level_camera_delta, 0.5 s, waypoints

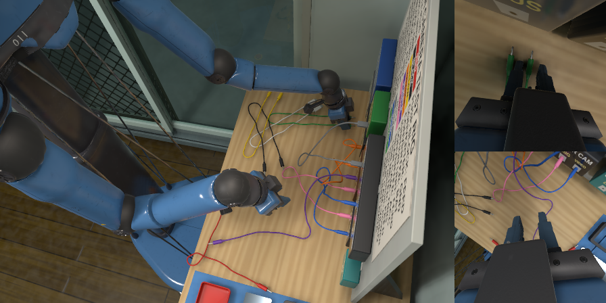R -13 912 355, 42 88 24, 49 0 -87, 28. L 219 1130 688, 33 94 -5, -15 0 -99, 25. Base. Camera 1156, -14 87 47, 99 16 0

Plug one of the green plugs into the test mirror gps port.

R500500500 L500511500500500500475 B500500500
